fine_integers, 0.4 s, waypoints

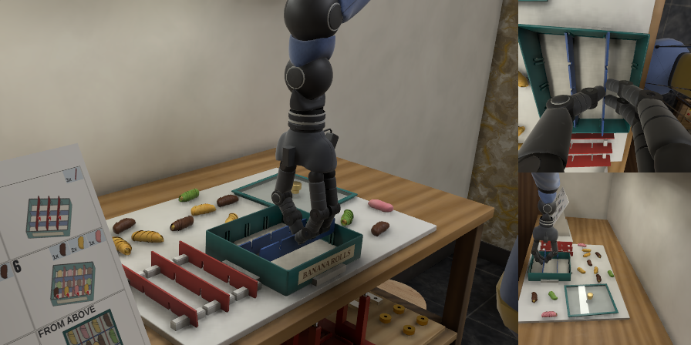R 583 -69 75, -5 0 -100, -100 1 5, 0, tips 0 -10 176, 15 10 178, -15 10 177. Base. Camera -30 718 533, 63 -69 -34, -72 -69 5
58277,-6900,7532,21843,-22059,-548,0,0,-955,17618,1517,968,17763,-1517,1001,17742,0,0,0

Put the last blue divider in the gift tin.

58307,-6862,6075,21889,-22101,-551,0,0,1149,16485,1517,-645,17004,-1517,-534,16984,-1,-2,0
